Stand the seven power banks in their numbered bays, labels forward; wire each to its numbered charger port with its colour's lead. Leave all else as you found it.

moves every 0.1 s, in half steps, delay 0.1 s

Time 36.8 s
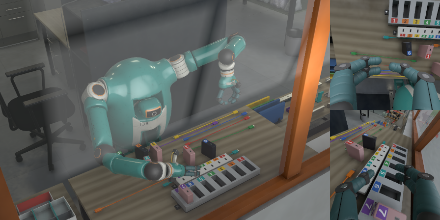C534 R521781552562552559578470445042t500470645i512529646m488529646e430770564 L570752629508599487415500447014t500516630i512485631m488485631e588708706

R521500544471478504500t500497501i500503501m500502501
R520500545471478504500
R519500547470478503500
R520498545470478503500i500502500m500502500
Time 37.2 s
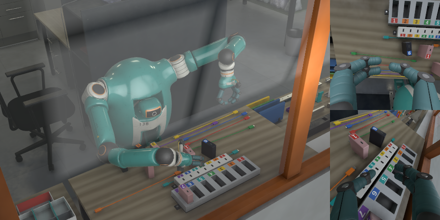C534 R525781562550567555587463466043t500469645i512530647m488529647e434767564 L570752629508599488415500447014t500516630i512485631m488485631e588708706

R518498545471480504500
R518500545471480504500
R519500547469478505500
R519500547469478505500
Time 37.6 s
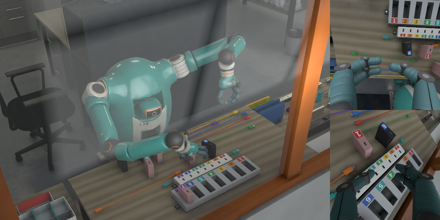C534 R530781573538581544592460493045t500468646i512531647m488531647e441763565 L570752629508599488415500447014t500516630i512485631m488485631e588708706

R520500545471478504500
R520500545471478504500
R519500547471478504500
R518500549471478504500
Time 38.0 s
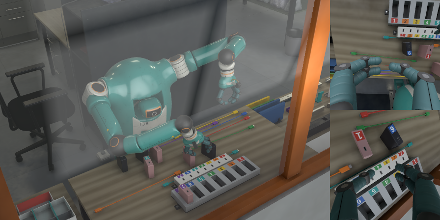C534 R534782583529591530592465518045t500468646i512531647m488531647e448758567 L570752629508599487415500447014t500516630i512485631m488485631e588707706

R518500546471478504500
R519500547470478503500
R519500547470478503500
R519500547471480504500
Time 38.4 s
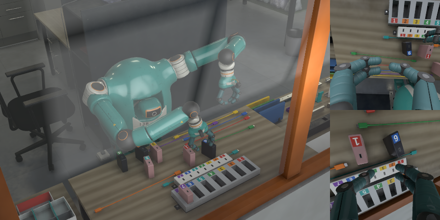C534 R537782592524596515588472538045t500468646i512531647m488531647e454754569 L570752629508599488415500447014t500516630i512485631m488485631e588707706

R518502546471480504500
R518502546471478504500
R518500546471478504500
R518500545471480504500
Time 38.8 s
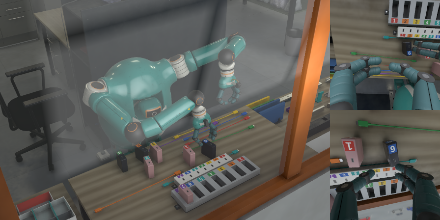C534 R541782601520598497581485556045t500468646i512531647m488531647e463749575 L570752629508599488415500447014t500516630i512485631m488485631e588708706

R517502539474482503500
R513502533481484502500
R507502523488490501500e515480514
R505500513491494500500e508478506
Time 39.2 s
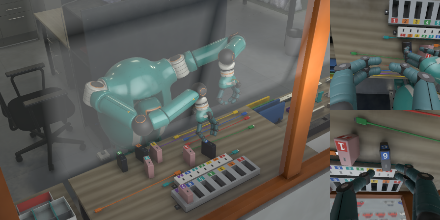C534 R544783609519597483573498568045t500468646i512531647m488531647e471744581 L570752629508599487415500447014t500516630i512485631m488485631e588707706

Re504480502
hold
Re499490497
hold
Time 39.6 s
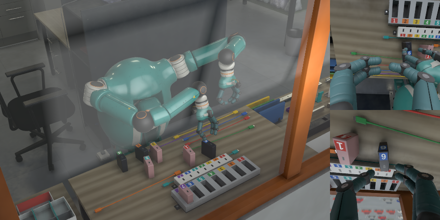C534 R545782610519596480572500569045t500468646i512531647m488531647e472740582 L570752629508599487415500447014t500516630i512485631m488485631e588707706

R500500500
hold
Rt500503500i500497500m500497500
R500508500t500506499i500495499m500495499
R500516500t500502500i500498500m500498500
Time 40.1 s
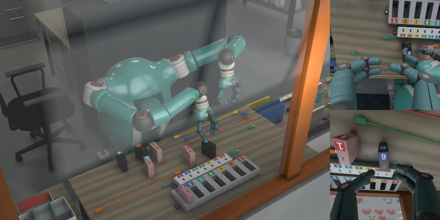C534 R545783610519596480572500569043t500469646i512530647m488530647e472740581 L570752629508599487415500447014t500516630i512485631m488485631e588708706

R500530500t500508498i500494499m500494499
R499540497500498500500t500500501i500499500m500499500
R499544497t500499500
R499536497t500497501
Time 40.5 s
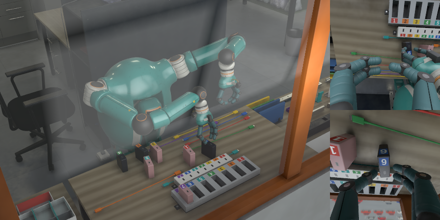C534 R545790610519596480572500570034t500474645i512526646m488525646e471743581 L570752629508599487415500447014t500516630i512485631m488485631e588708706

R500526500
R500516500m500501500
hold
hold
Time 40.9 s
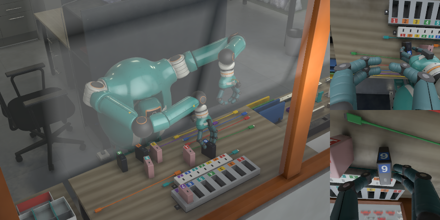C534 R545795610520596481572500570037t500472646i512526646m488526646e471747581 L570752629508599487415500447014t500516630i512485631m488485631e588708706

R500500500t500503500i500498500m500498500
Rt500505500i500496500m500496500
Rt500505500
Rt500505500i500496500m500496500
Rt500505500i500496500m500496500
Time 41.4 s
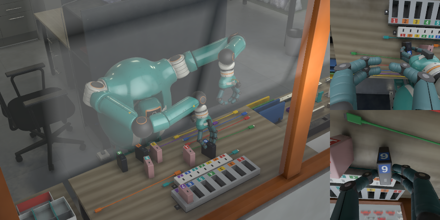C534 R545795610520596481572500570030t500476646i512523646m488523646e471747581 L570752629508599487415500447014t500516630i512485631m488485631e588708706

Rt500505500i500496500m500496500
Rt500499500i500496500m500496500
Rt500504498i500498499m500498499
Rt500517493i500489496m500489496
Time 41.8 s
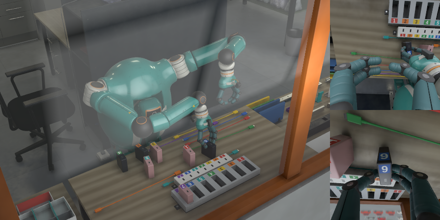C534 R545795610520596481572500570026t500478646i512520647m488520647e471747581 L570752629508599487415500447014t500516630i512485631m488485631e588708706

Rt500529487i500481493m500481493
Rt500531484i500477491m500477491
Ri500477490
Ri500476490m500476490
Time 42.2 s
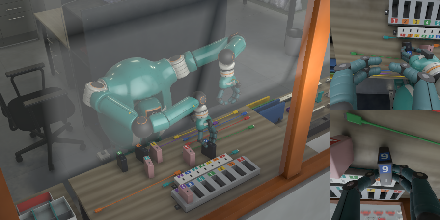C534 R545795610520596481572500570022t500481645i512520646m488520646e471747581 L570752629508599487415500447014t500516630i512485631m488485631e588708706

Rt500529485
hold
R500498500
R500492500
R500482500
R500462500
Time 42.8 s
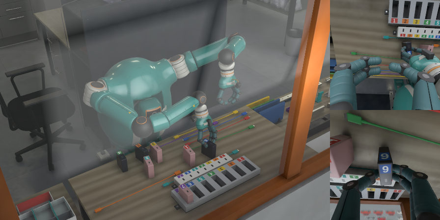C534 R545793610520596481572500570021t500482645i512520646m488520646e471746581 L570752629508599487415500447014t500516630i512485631m488485631e588708706

R500442500
R497428496
R495420488499502502500
R487428472499504502500e488452488
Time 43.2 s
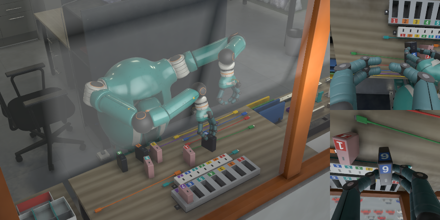C534 R544781609519596480572500570021t500482645i512520646m488520646e471741581 L570752629508599487415500447014t500516630i512485631m488485631e588708706

R482444455500504500500e472446475
R473466436500506500500e458462464
R465482416500508500500e449484458
R461496407500510500500e444502455
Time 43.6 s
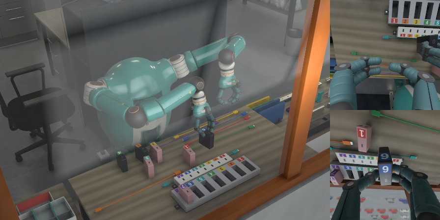C534 R540771597518596479575500567021t500482645i512520646m488520646e466730576 L570752629508599487415500447014t500516630i512485631m488485631e588707706

R460498403500510500500e442504459
R460500403500510500500
R460502403500510500500
R460502405500510500500
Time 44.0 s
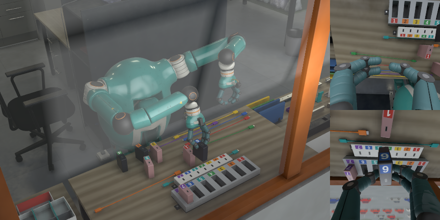C534 R531771576517596478579500561021t500482645i512520646m488520646e453731567 L570752629508599487415500447014t500516630i512485631m488485631e588708706

R461502407499510502500
R466500419497510501500
R474500434498508499500
R482498455
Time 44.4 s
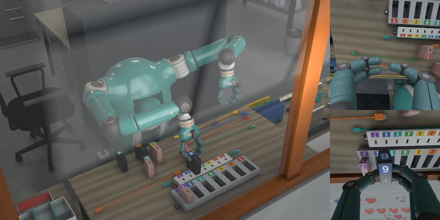C534 R523771557515596477584500555021t500482645i512520646m488520646e443732561 L570752629508599487415500447014t500516630i512485631m488485631e588708706

R489500472500502500500
R495498487
hold
R499498502
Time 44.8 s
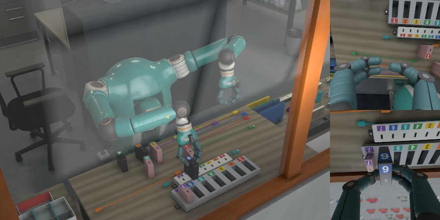C534 R521771551515596477584500554021t500482645i512520646m488520646e440733560 L570752629508599487415500447014t500516630i512485631m488485631e588708706

hold
hold
R503506493
R508516484501500498500
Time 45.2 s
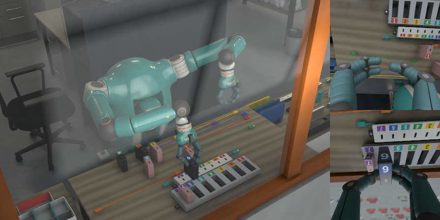C534 R521772551515596477584500554021t500482645i512520646m488520646e440733560 L570752629508599487415500447014t500516630i512485631m488485631e588708706

R514532471502500496500
R519542460500500496500t500528486
R518548462500500496500
R514548471
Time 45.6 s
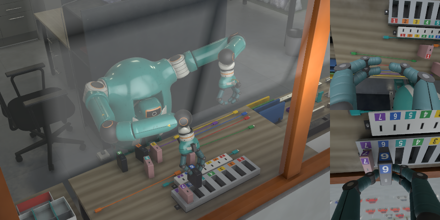C534 R524779544517596477584498554021t500481645i512520646m488520646e440737560 L570752629508599488415500447014t500516630i512485631m488485631e588708706

R507548486
R502542496
R500536500e494514499
R500534500e496512500
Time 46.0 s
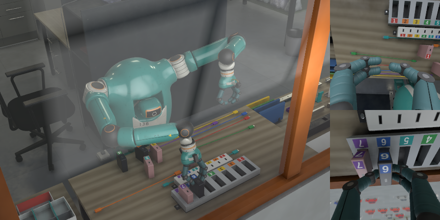C534 R525790541518596477584497554021t500481645i512520646m488520646e441742561 L570752629508599487415500448014t500516630i512485631m488485631e588708706

R500524500e496510500
R499514502
hold
hold
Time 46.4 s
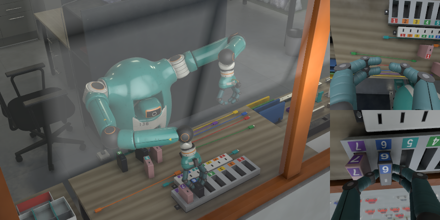C534 R526794541518596477584497554021t500481645i512520646m488520646e441744561 L570752629508599487415500447014t500516630i512485631m488485631e588708706

R499504502t500515495i500487496m500487496
Rt500499500i500499500m500499500
Rt500499500i500501500m500501500
Rt500498500i500503500m500503500
Rt500497500i500504500m500504500
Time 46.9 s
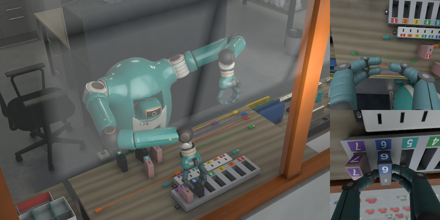C534 R526794541518596477584497554026t500479645i512522646m488522646e441744561 L570752629508599487415500447014t500516630i512485631m488485631e588708706

Rt500495500i500505500m500505500
Rt500494500i500503500m500503500
Rt500496500
hold
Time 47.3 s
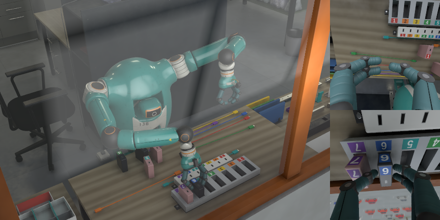C534 R525795542518596477584497554035t500474645i512526646m488526646e441745561 L570752629508599487415500447014t500516630i512485631m488485631e588708706

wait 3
R501498498
hold
R500496500
R500492500
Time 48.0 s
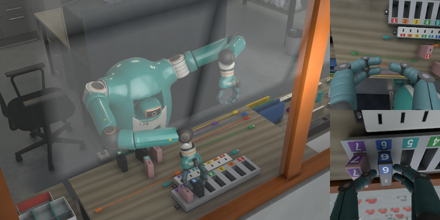C534 R526794541518596477584497554036t500473645i512526646m488526646e441744561 L570752629508599487415500447014t500516630i512485631m488485631e588708706

R500480500
R496468500
R484460497
R468456493498502499500
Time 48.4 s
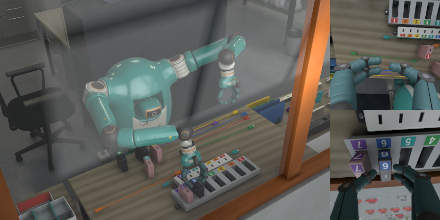C534 R525790541518596477584497554036t500473645i512526646m488526646e441742561 L570752629508599487415500447014t500516630i512485631m488485631e588708706

R448464488496504498500t500495500i500505500m500505500
R426476484495504497500
R408486480493506497500
R398496477492508498500
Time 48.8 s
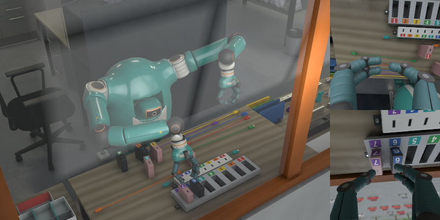C534 R514782539519595474585497552043t500469645i512529647m488529647e429739557 L570752629508599487415500447014t500516630i512485631m488485631e588708706

R395502478492506498500e394494495
R393504477492506498500e390490502
R392502476492508498500
R392504476494508499500
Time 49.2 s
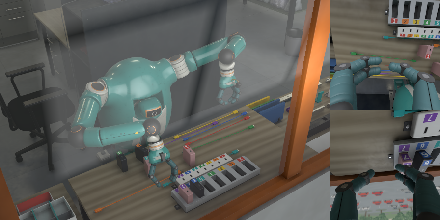C534 R491782534520592467588499548046t500468645i512531647m488531647e405738556 L570752629508599487415500448014t500516630i512485631m488485631e588707706

R392502476493508497500
R393502477493506497500
R393502477492506498500
R393502477492508498500
